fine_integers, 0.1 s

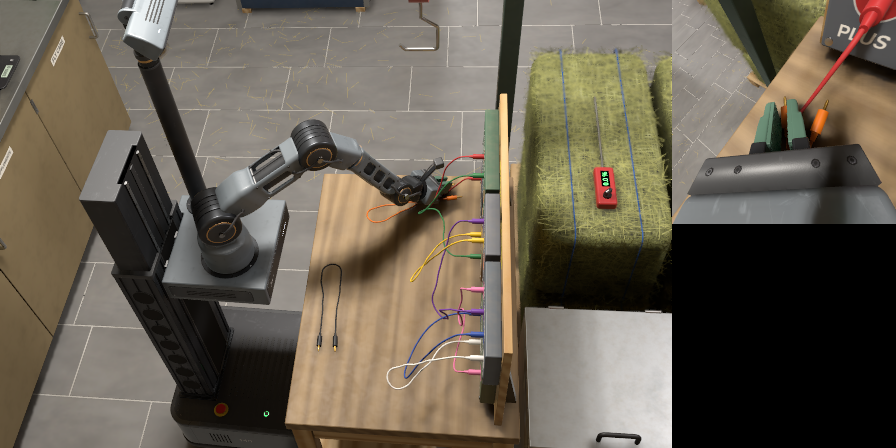R 614 323 26, 66 56 -51, 65 -76 1, 12. Base. Camera 700 -1161 1812, -17 59 -79, 98 14 -10
61446,32321,2611,-23083,-8683,-13294,1166,0,0,0

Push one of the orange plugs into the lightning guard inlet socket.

61167,32448,2015,-23153,-8687,-13069,20,-3,0,2
